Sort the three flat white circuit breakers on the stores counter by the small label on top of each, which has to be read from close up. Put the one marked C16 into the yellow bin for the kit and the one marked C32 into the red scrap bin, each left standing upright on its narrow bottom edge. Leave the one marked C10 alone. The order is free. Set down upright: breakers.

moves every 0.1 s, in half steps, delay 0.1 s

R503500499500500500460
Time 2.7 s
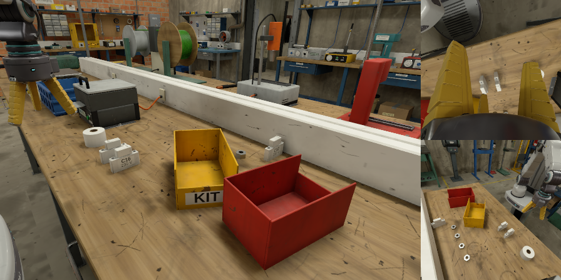C525 R397549394500600500433500574100e402460334

R514504503
R533510505
R555518512
R572524516
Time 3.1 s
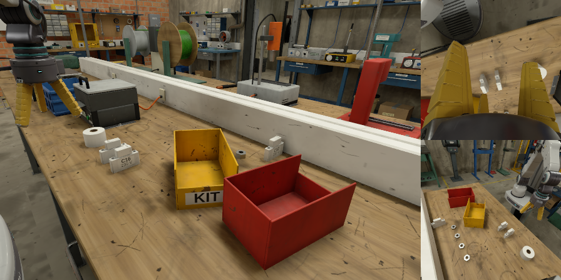C525 R401550395500600500433500574097e404460335

R586530521500498500500
R592532522
R592534522
R592534522
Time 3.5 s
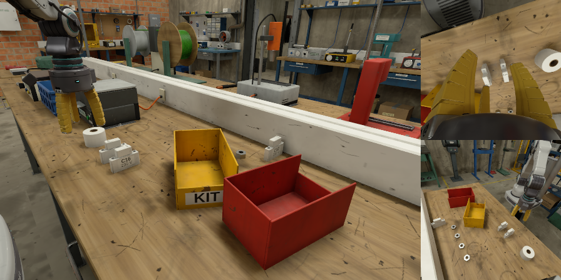C525 R422558400500600499432501574062e413465342

R587538519
R577542516502498501500
R556542513
R534538508
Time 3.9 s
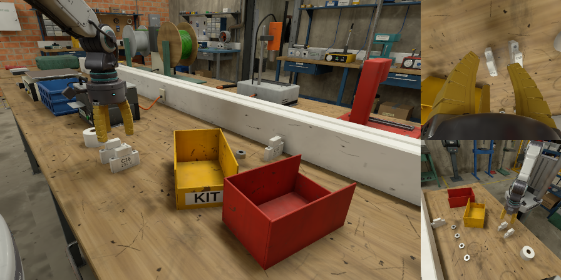C525 R437565403500600499432500573061e420470347

R517526502
R507510499
hold
hold
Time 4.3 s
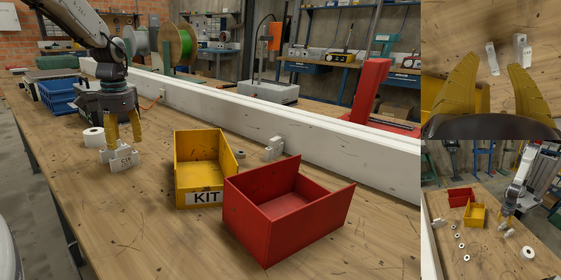C525 R440570404500600500432500573061e423473351

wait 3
R503500499500500500500
hold
hold
R501502498
R501520498
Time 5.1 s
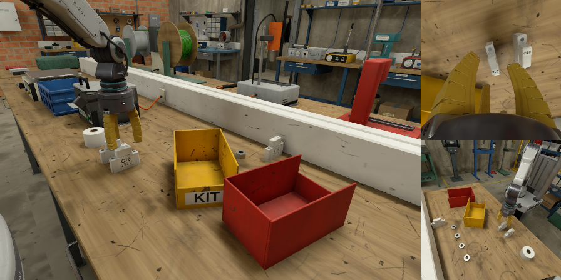C525 R440570404500600500432500573061e423473350

R502540501
R504550502
R503548499500500500479
R501536498
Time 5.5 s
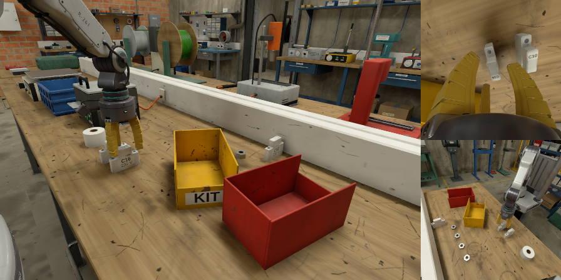C525 R440577404500600500432500573061e424476354

R501522498
hold
R501502498
hold
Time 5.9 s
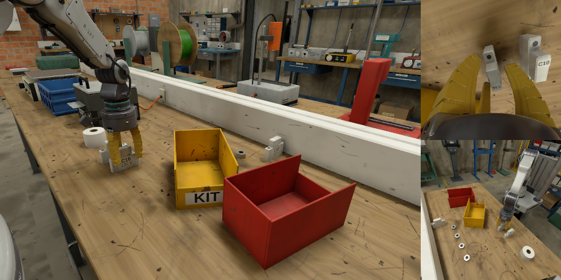C525 R440583404500600500432500573044e425479356

R501500498500500500460
R501498498500500500460
R501498498500500500462
hold
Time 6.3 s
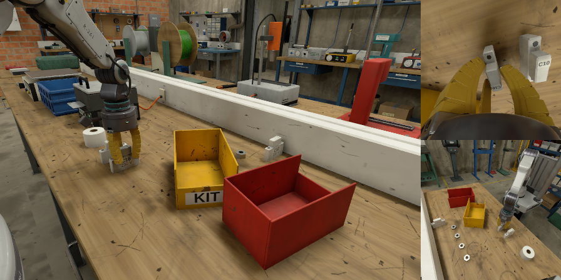C525 R440583404500600500432500573028e425479356

hold
hold
hold
hold
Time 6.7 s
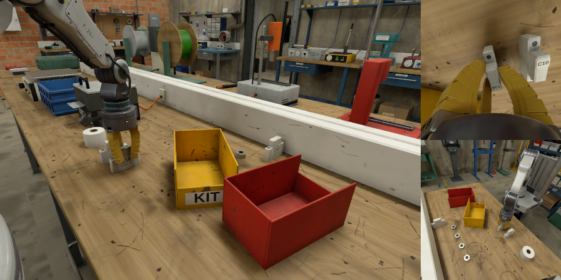C525 R440582404500600500432500573026e425479356

R503476499500502500500
R505448498500508500500
R513418496502520501500
R524404492500530500500
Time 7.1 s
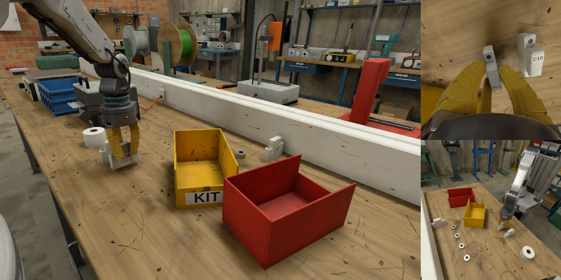C525 R440577404500600500434500575025e424476354

R545404487500536500500
R565414481500538500500
R583430477500538500500
R594444473500538500500
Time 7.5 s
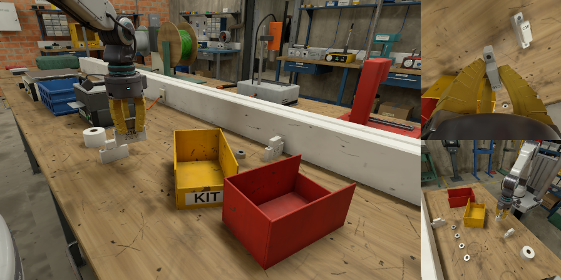C525 R451556401500600500457500590025e428469344

R602462471500538500500
R607472469500538500500
R609482470500538500500
R609490470500538500500
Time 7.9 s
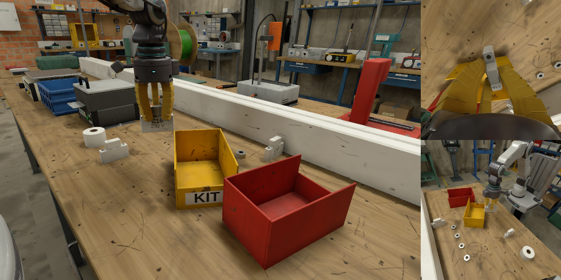C525 R470548396500600500481500598025e436471342

R605504470500536500500
R594518473500534500500
R565530481500526500500
R535536488501518498500
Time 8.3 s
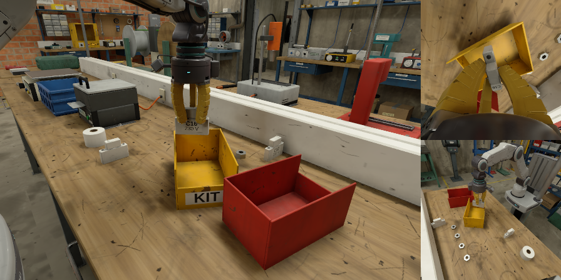C525 R492549390500600499508501600025e448478342

R513524496501510498500
hold
hold
R498498499
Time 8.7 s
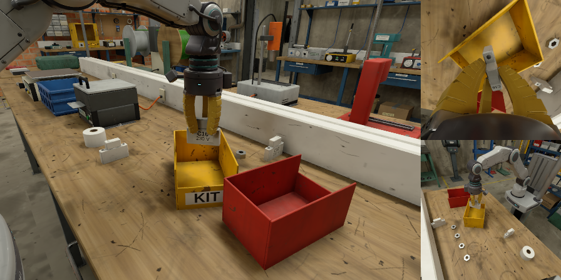C525 R497554389500600500517500598025e452481342

hold
hold
R501524498
R501552498
R501580498
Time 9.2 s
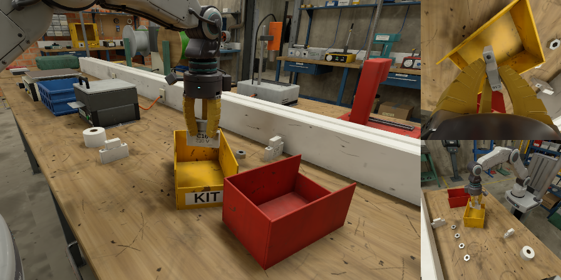C525 R497558389500600500517500599025e452481342

R500592500
R499586497
R501564498
R501540498
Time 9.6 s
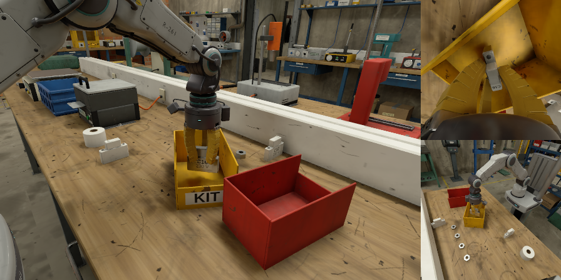C525 R497576389500600500517500599025e455487345

R501526498
R500514500
R499508497
R499502497
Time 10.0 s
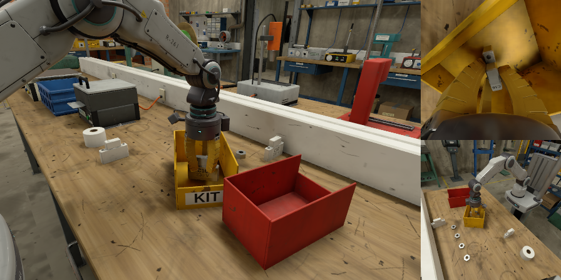C525 R497581389500600500517500599025e456489346

hold
hold
R501502498500500500529
hold
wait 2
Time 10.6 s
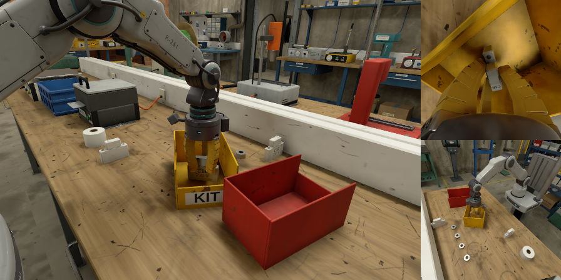C525 R497581389500600500517500599027e456489346

hold
hold
hold
hold
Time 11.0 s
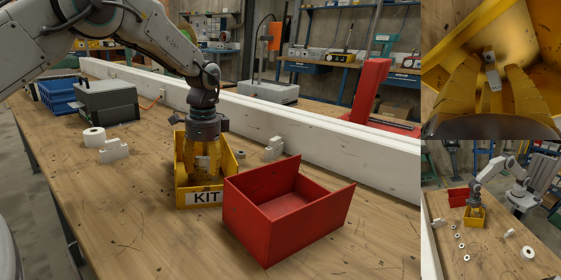C525 R497582389500600500517500599051e456490346

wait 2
R500474500
R500448500500502500500
R501428498504506497500
R503422499507512495505
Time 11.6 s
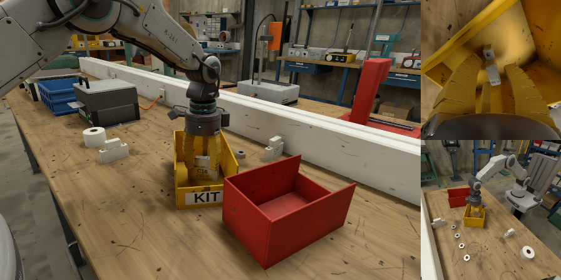C525 R497576389500600500518500598051e455487345

R508426502512522490500
R515434505514528489500
R523442512517530488500
R534450517517530488500
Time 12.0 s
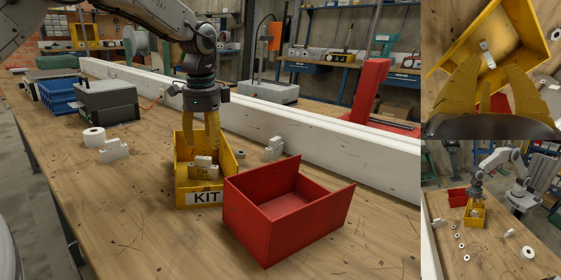C525 R499561389507599507532491594051e450479340

R545462522519530489500
R551474528519530489500
R554488530521530490500
R559498530521530490500
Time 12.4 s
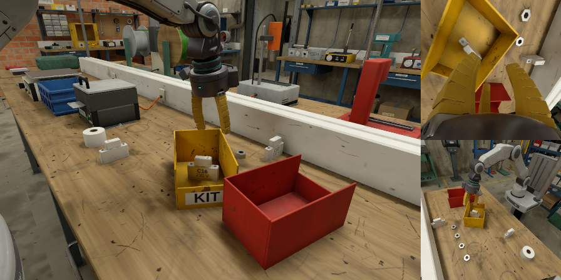C525 R507552394518597517550476583057e450477339

R559506530522530491500
R558510531522530491500
R556514531524528492500
R555516528524528492500
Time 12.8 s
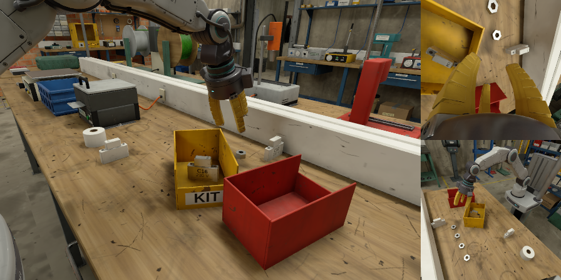C525 R519553401529592527565461565057e455482341

R555518528526528493500
R555520528526526493500
R554522530526526493500
R554522530528526494500
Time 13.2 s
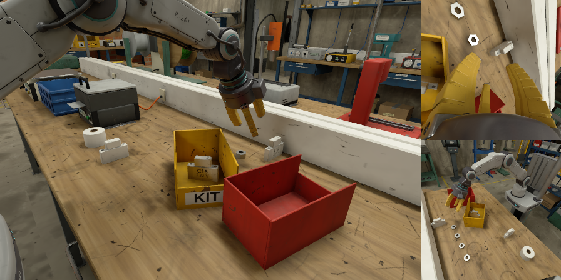C525 R531557408540585536574447542057e459489343

R554524527528524494500
R550526525527524496500
R541530521526522497500
R530530515524518496500
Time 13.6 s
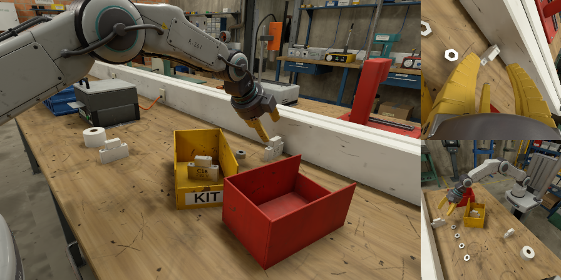C525 R544563415551574544578439513057e465501346

R517518506
R504504500505502498500
R501498498
R499498497500500500500
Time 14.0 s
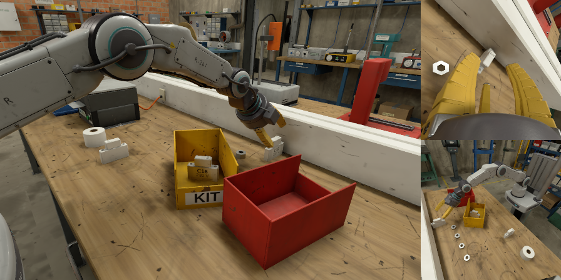C525 R547567416555569547577437503057e466503347

hold
R503502499
R510520507
R520538514501500498500
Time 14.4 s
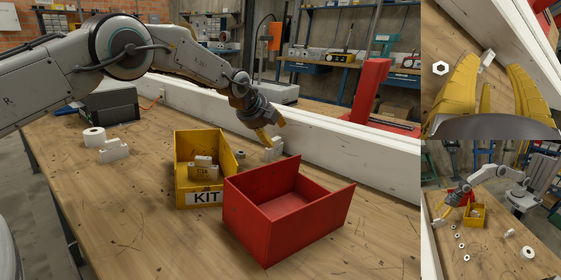C525 R548568417555569547578437503057e466506347

R522550518
R521550515501500498483
R516536513
R510520507
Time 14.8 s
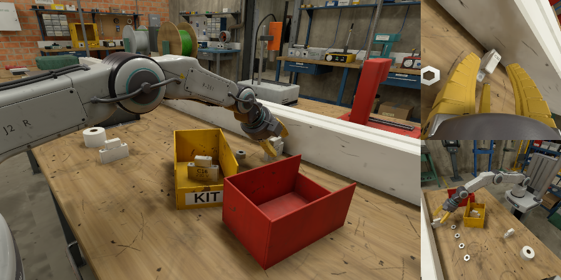C525 R552578420555569547577436503057e469517349

R504508502
hold
hold
R499498497500500500460
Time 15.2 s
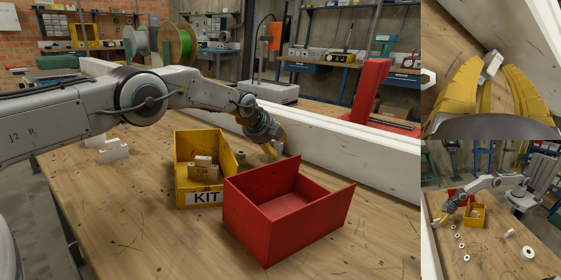C525 R553580421555569547577436503041e470523350

R499498497500500500460
R500498500500500500462
hold
hold
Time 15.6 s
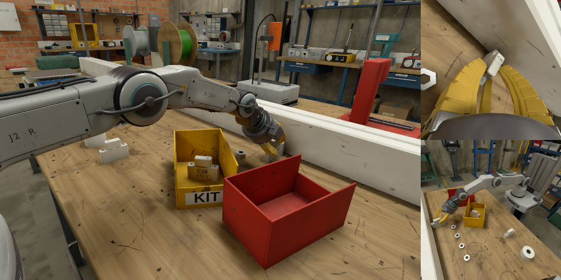C525 R553580421555569547577436503027e470523350

hold
hold
hold
hold
